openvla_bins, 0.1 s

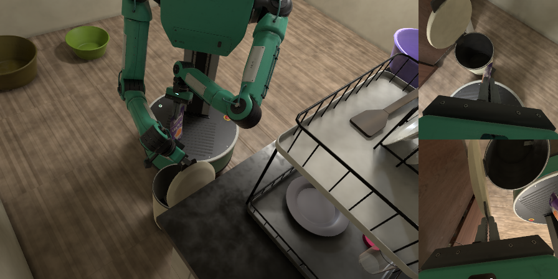R -88 85 1119, 47 43 77, -63 -44 64, 5. L -153 -105 1279, -22 90 37, -93 -31 21, 2. Camera 1556, 14 -61 -78

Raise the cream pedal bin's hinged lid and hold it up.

128 128 128 128 128 128 16 128 128 128 126 128 128 0
